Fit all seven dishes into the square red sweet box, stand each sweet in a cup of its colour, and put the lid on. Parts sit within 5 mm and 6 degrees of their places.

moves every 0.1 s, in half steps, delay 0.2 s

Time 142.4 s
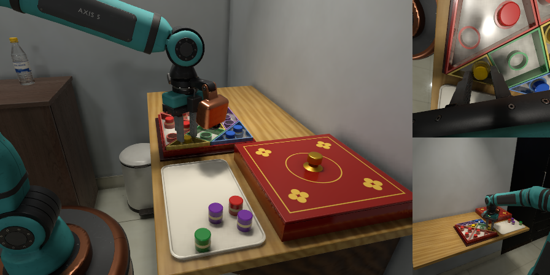C528 R487581403500600500574500567033

R546482389
R549492381
R550496379
R551498378
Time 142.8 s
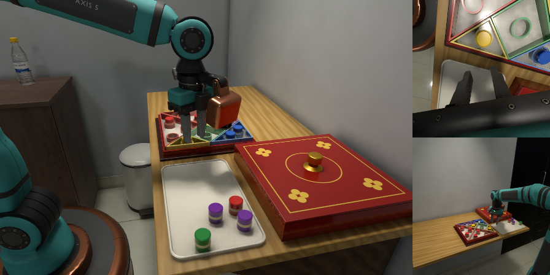C528 R493577389499600501574500567033

R551500378
R550500377
R550500377
R550498377
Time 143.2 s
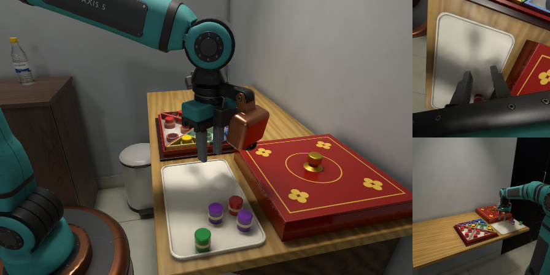C528 R502577367499600501574500567033

R550500379
R548504387
R537510409
R525512438
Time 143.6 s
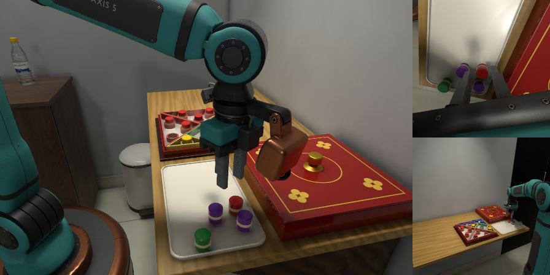C528 R513577343499600501574500567033

R512510467
hold
hold
hold
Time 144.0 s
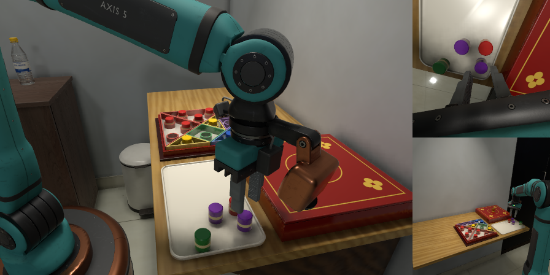C528 R516579335499600500574500567033

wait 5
R496512502
R496528502
R498536503
R499530502
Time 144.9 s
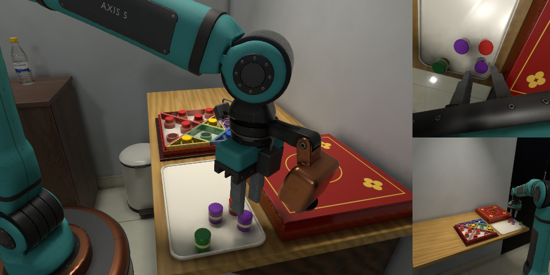C528 R516581335500600500574500567033

R499518502
hold
hold
hold
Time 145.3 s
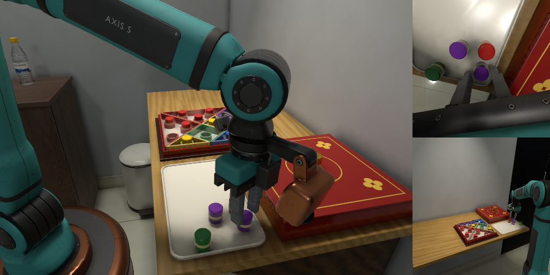C528 R516586335499600500574500567033

R497496501500500500490
hold
hold
hold
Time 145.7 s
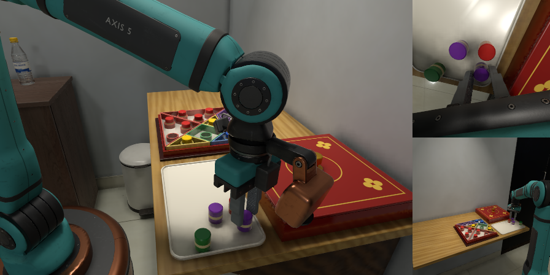C528 R516586335499600500574500567026

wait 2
R499476502
R498452506
R497428529
R497422558
R497438590
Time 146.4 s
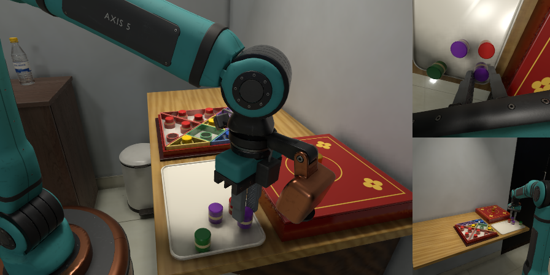C528 R516581335499600500574500567026

R497464611
R497484626
R496494630
R496498630
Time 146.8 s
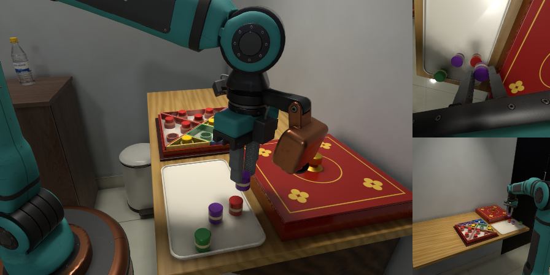C528 R516572351500600500574501567026

R496498630501500498500
R496498630
R496498630
R496500630
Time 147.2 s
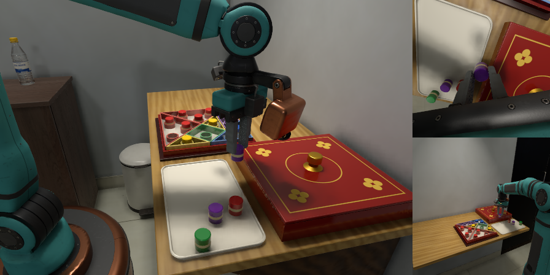C528 R516571375500600499574501567026

R496500630
R496500630
R497498629
R499498630
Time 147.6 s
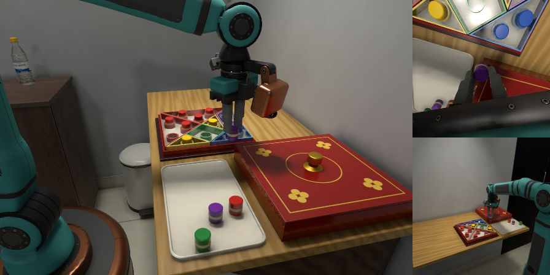C528 R515571398500600499574500567026

R499500630
R496500630
R496500630
R497502626
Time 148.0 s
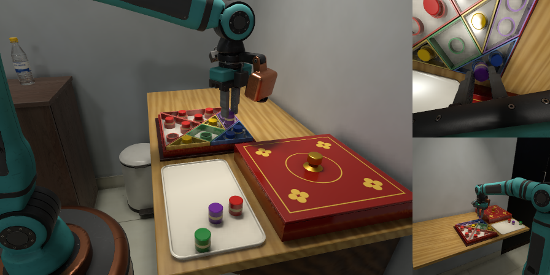C528 R515571421500600499574500567026

R498508617
R497516590
R498524559
R498520528
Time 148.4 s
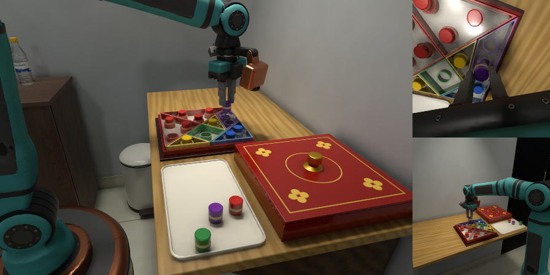C528 R515572443500600499574500567026

hold
hold
hold
hold
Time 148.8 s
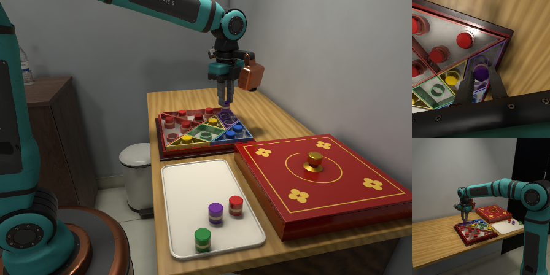C528 R515575449500600500574500567026

hold
R499498497
hold
hold
R498496496
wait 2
R498498499
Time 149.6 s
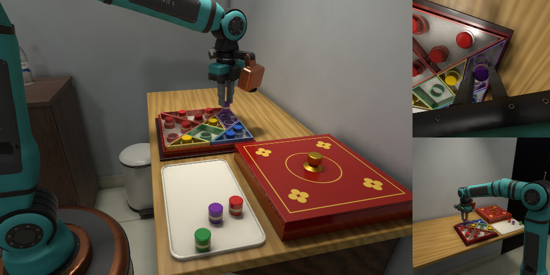C528 R515575448500600500574500567026

R500506500
R500518500
R497530501
R497532501
R498528499
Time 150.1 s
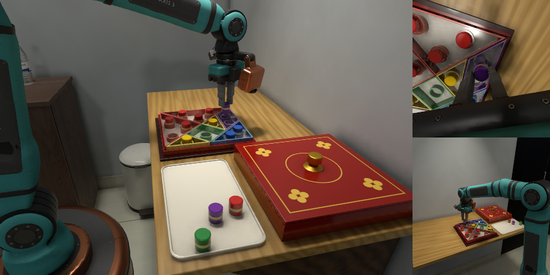C528 R515577448500600500574500567026

R498522499
R497516498
hold
R499500497500500500507
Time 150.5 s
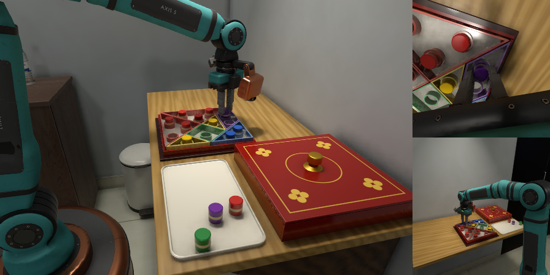C528 R515583448500600500574500567026

hold
hold
R498498499
hold
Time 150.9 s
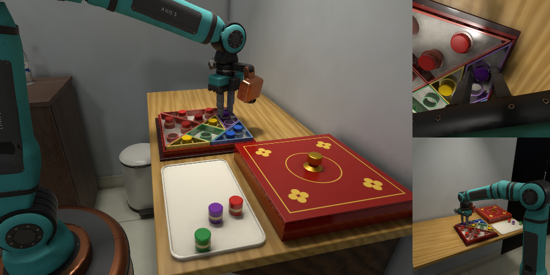C528 R515584448500600500574500567033

hold
R497476493
R496458481
R490454443
R486468403
R482484377
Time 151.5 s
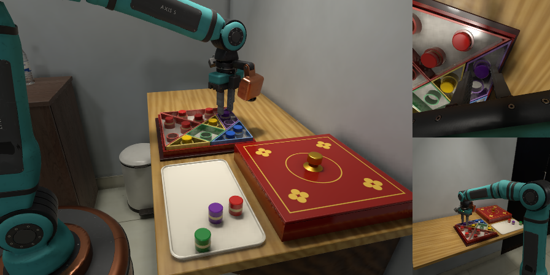C528 R515580447500600500574500567033

R481490368
R480496366
R480498366
R480500366
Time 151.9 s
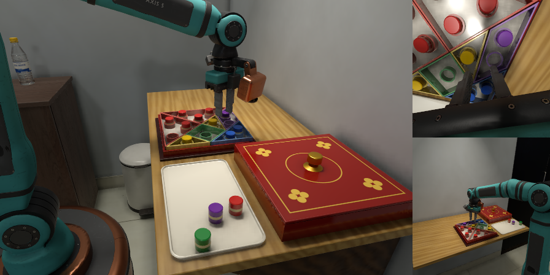C528 R512577425500600500574500567033

R480498366
R480498366
R481498364
R482500367
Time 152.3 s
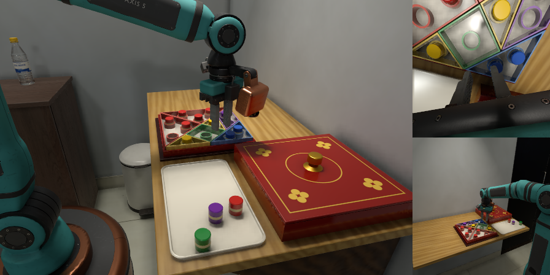C528 R508577402500600501574500567033

R482498367
R480498366
R480498366
R480500366
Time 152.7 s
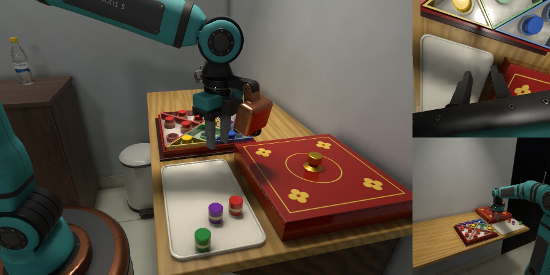C528 R505577378500600501574500567033

R480500366
R481500364
R480498366
R481500368
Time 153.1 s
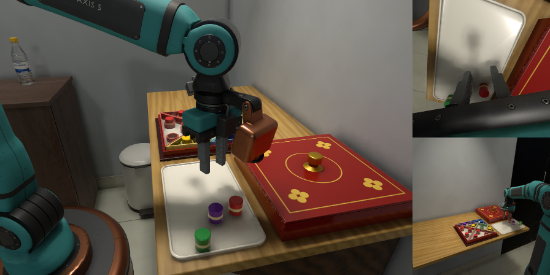C528 R502577354500600501574499567033

R483502375
R486508399
R489512430
R493512464
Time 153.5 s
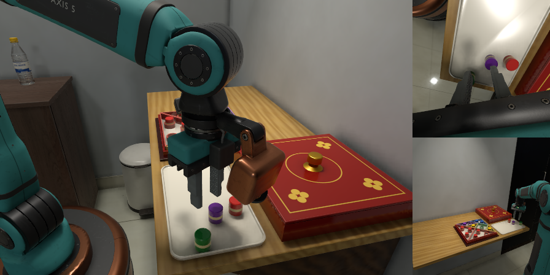C528 R499577331500600501574499567033

R496506485
hold
hold
hold
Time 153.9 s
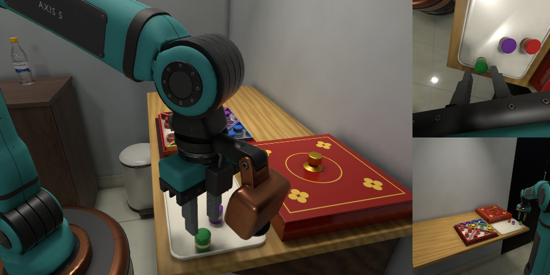C528 R498579324500600500574500567033

hold
R499496502
R499496504
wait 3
R496514502
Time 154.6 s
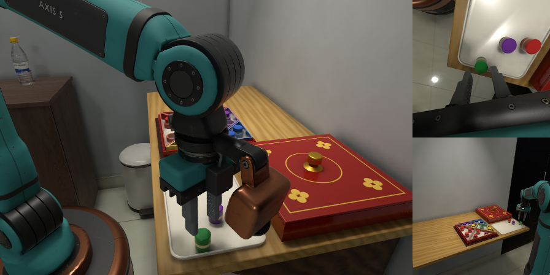C528 R498579324500600500574500567033

R496528502
R497536501
R499530502
R499518502
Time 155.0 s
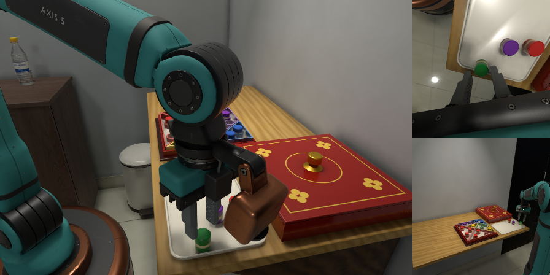C528 R498583324500600500574500567033

hold
hold
R497498501500500500490
hold
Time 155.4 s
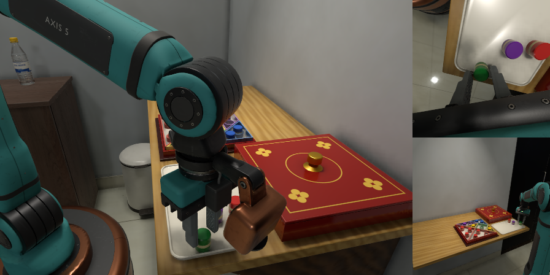C528 R498586324500600500574500567033

hold
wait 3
R499478504
R499456512
R499434538
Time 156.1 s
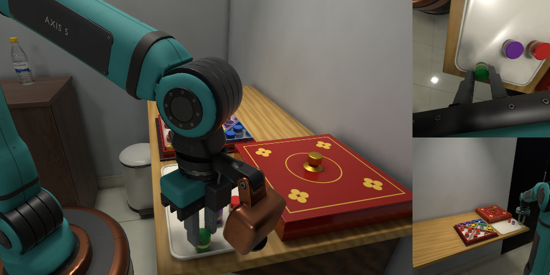C528 R497586324500600500574500567026

R497428568
R499444598
R499468615
R500488625
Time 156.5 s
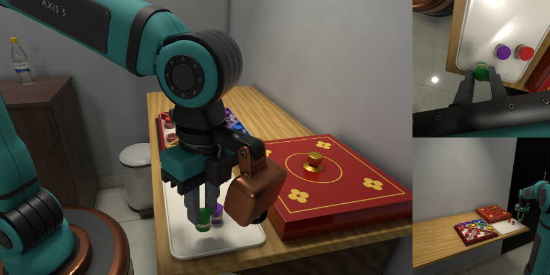C528 R498577330500600500574500567026

R500496628
R500498628
R500498628
R500500628
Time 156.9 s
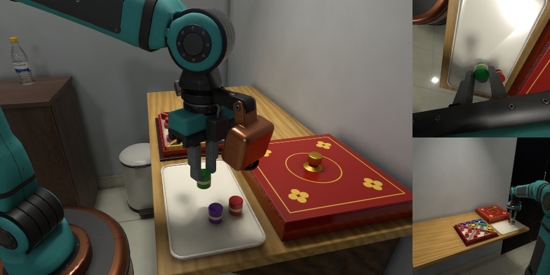C528 R498573351500600499574501567026

R497500629
R497500629
R500498628
R500498628
